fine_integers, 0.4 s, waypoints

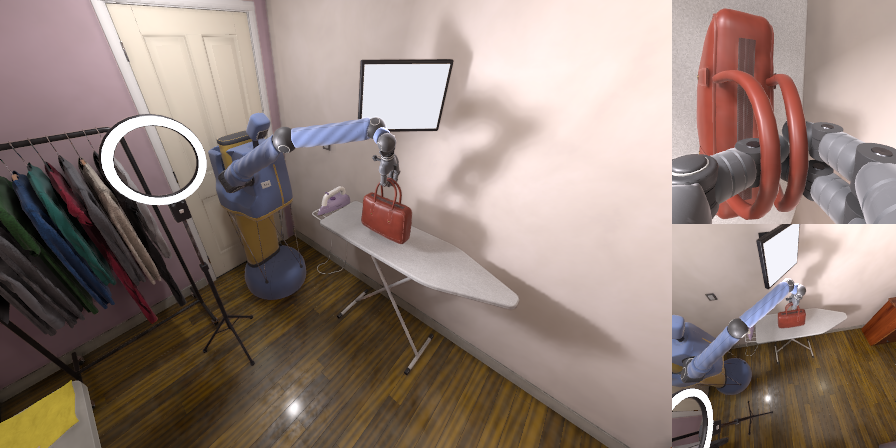R 975 99 1250, -5 43 -90, 14 90 42, 0, tips 0 -8 176, 15 8 178, -15 4 175. Camera 1464 -1001 1839, -49 65 -59, 80 60 0
97499,9945,125002,-1864,-29802,-6739,0,0,-764,17572,1517,786,17761,-1517,393,17539

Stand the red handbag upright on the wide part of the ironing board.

97638,12326,121258,-1732,-29781,-6718,0,0,35,17262,1517,91,17465,-1517,-404,17130
